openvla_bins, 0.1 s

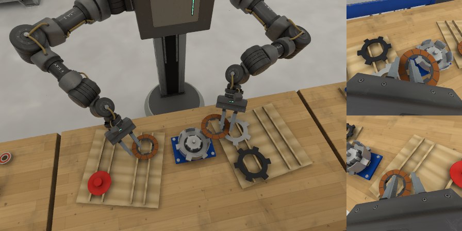R -159 135 786, 49 78 38, -73 61 -32, 36. L 216 46 778, -14 96 23, -93 -20 29, 26. Base. Camera 833, -2 -49 -87

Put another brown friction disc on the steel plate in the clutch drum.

128 128 128 128 128 128 84 119 133 125 129 128 129 0 128 128 128
